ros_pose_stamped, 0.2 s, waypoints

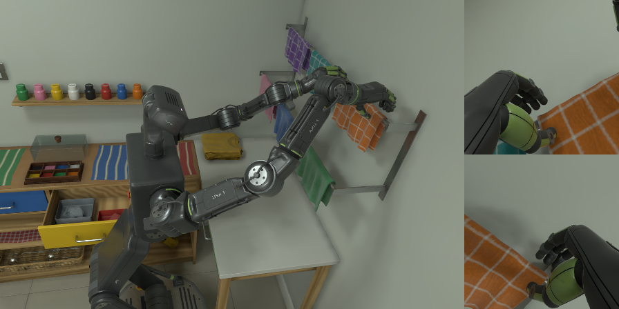R 664 -198 911, 60 4 -80, 80 6 60, 36, tips 15 21 124, 21 73 125, 4 72 125, -12 72 122, -28 74 109. L 676 7 889, 94 -26 -21, -20 5 -98, 36, tips 15 -21 124, 21 -73 125, 4 -72 125, -12 -72 122, -28 -74 109. Base. Camera -48 -922 1383, 28 75 -60, 95 -28 10
right_pose: {position: {x: 0.6641, y: -0.1980, z: 0.9113}, orientation: {x: 0.648, y: 0.693, z: 0.229, w: 0.217}}
right_gripper: {position: 0.0362}
right_thumb: {thumb_x: 0.0148, thumb_y: 0.0213, thumb_z: 0.1241}
right_index: {index_x: 0.0212, index_y: 0.0725, index_z: 0.1251}
right_middle: {middle_x: 0.0041, middle_y: 0.0724, middle_z: 0.1251}
right_ring: {ring_x: -0.0123, ring_y: 0.0720, ring_z: 0.1220}
right_little: {little_x: -0.0276, little_y: 0.0738, little_z: 0.1093}
left_pose: {position: {x: 0.6755, y: 0.0070, z: 0.8891}, orientation: {x: -0.471, y: 0.618, z: -0.502, w: 0.380}}
left_gripper: {position: 0.0362}
left_thumb: {thumb_x: 0.0151, thumb_y: -0.0214, thumb_z: 0.1241}
left_index: {index_x: 0.0210, index_y: -0.0727, index_z: 0.1253}
left_middle: {middle_x: 0.0042, middle_y: -0.0724, middle_z: 0.1254}
left_ring: {ring_x: -0.0123, ring_y: -0.0718, ring_z: 0.1219}
left_little: {little_x: -0.0278, little_y: -0.0741, little_z: 0.1089}
base: {forward: 0.0000, left: 0.0000, turn_left: 0.000}

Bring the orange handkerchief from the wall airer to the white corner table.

right_pose: {position: {x: 0.6670, y: -0.1976, z: 0.9072}, orientation: {x: 0.640, y: 0.684, z: 0.255, w: 0.239}}
right_gripper: {position: 0.0318}
right_thumb: {thumb_x: 0.0148, thumb_y: 0.0242, thumb_z: 0.1241}
right_index: {index_x: 0.0212, index_y: 0.0707, index_z: 0.1251}
right_middle: {middle_x: 0.0041, middle_y: 0.0710, middle_z: 0.1251}
right_ring: {ring_x: -0.0123, ring_y: 0.0705, ring_z: 0.1221}
right_little: {little_x: -0.0271, little_y: 0.0728, little_z: 0.1093}
left_pose: {position: {x: 0.6802, y: 0.0074, z: 0.8880}, orientation: {x: -0.462, y: 0.603, z: -0.516, w: 0.397}}
left_gripper: {position: 0.0313}
left_thumb: {thumb_x: 0.0151, thumb_y: -0.0243, thumb_z: 0.1241}
left_index: {index_x: 0.0210, index_y: -0.0707, index_z: 0.1252}
left_middle: {middle_x: 0.0042, middle_y: -0.0705, middle_z: 0.1254}
left_ring: {ring_x: -0.0123, ring_y: -0.0704, ring_z: 0.1219}
left_little: {little_x: -0.0278, little_y: -0.0731, little_z: 0.1089}
